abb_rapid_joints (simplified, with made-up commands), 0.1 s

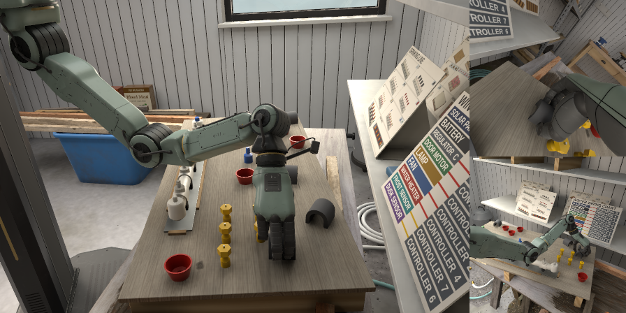R joints 38 46 67 -35 -98 61, 569 -521 751, 0 0 -100, -32 -95 0, 44, tips 20 23 148, 31 86 150, 8 86 149, -14 49 73. Torso joints 424. Base. Camera 356 -1098 1264, 19 88 -44, 97 -24 -7
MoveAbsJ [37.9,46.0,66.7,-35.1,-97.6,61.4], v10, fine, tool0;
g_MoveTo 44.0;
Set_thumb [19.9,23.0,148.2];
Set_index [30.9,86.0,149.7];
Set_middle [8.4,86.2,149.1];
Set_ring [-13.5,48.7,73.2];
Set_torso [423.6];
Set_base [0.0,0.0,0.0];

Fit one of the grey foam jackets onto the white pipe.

MoveAbsJ [37.8,46.3,67.3,-35.2,-98.2,61.0], v30, fine, tool0;
g_MoveTo 27.2;
Set_thumb [20.0,34.5,146.2];
Set_index [29.6,79.4,148.7];
Set_middle [8.2,81.4,147.8];
Set_ring [-13.6,49.7,70.2];
